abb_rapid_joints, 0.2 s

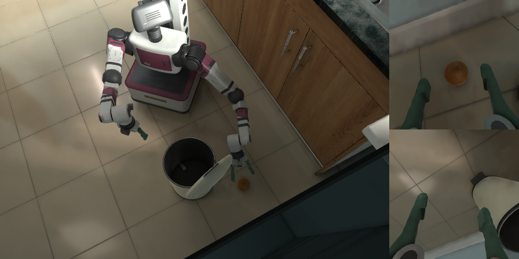R joints 105 0 17 -157 114 -152, 524 53 400, 0 0 -100, 0 100 0, 100. L joints 10 57 62 -143 39 28, 486 599 99, 59 45 -67, 62 -78 2, 100. Torso joints 10. Camera 904 525 1618, -36 -16 -92, -30 95 -4
T_ROB_R: MoveAbsJ [105.0,-0.4,16.6,-157.1,113.8,-152.0], vmax, fine, tool0;
T_ROB_R: g_MoveTo 100.0;
T_ROB_L: MoveAbsJ [9.6,57.3,61.8,-142.7,38.9,28.3], vmax, fine, tool0;
T_ROB_L: g_MoveTo 99.5;
Set_torso [9.6];

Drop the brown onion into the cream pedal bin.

T_ROB_R: MoveAbsJ [104.7,-0.4,17.1,-157.1,114.0,-151.9], vmax, fine, tool0;
T_ROB_L: MoveAbsJ [13.6,52.7,55.6,-151.4,36.9,32.6], vmax, fine, tool0;
